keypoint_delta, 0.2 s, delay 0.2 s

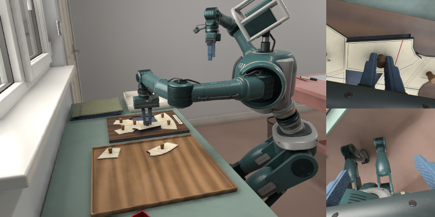R 241 202 1466, 0 100 0, 29 0 96, 110. L -92 447 1192, -1 100 1, -98 -1 -19, 14. Base. Camera 495, -1 31 95, 100 5 0

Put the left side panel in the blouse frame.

R500500500 L502509499514500505487500500
